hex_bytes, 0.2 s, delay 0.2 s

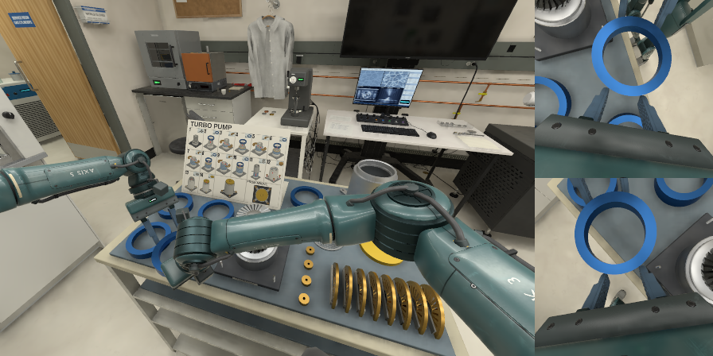R -174 448 272, -31 90 32, 72 0 69, 52. L -273 444 375, 30 90 -31, -72 0 -70, 52. Base. Head 11 34. Camera 547, 0 57 82, 100 0 0

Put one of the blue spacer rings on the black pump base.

8678B765080080080089E92173B6BC8008008008BC800800800800800
